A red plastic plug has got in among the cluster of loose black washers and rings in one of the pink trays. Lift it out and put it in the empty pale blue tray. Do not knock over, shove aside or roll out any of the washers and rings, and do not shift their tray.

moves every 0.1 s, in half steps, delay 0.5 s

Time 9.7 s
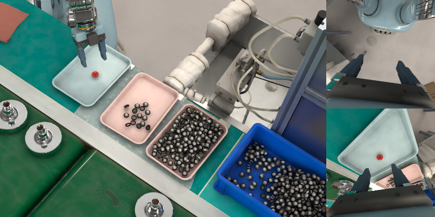C557 R470856525517594470587500549060e451810622 L505833657500600500481500598094e449809702

hold
hold
hold
hold
hold
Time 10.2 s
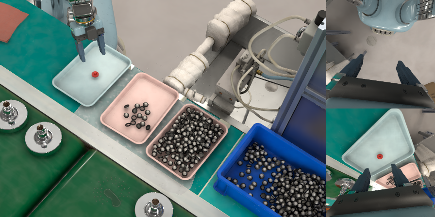C557 R470854526517594470587500549060e450810622 L505833657500600500481500598094e449809702

hold
hold
hold
hold
hold
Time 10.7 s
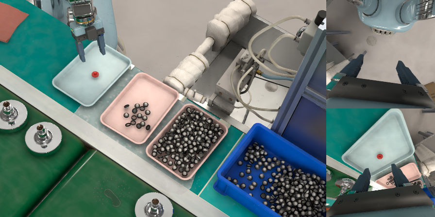C557 R470854526517594470587500549060e450810622 L505833657500600500481500598094e449809702

done
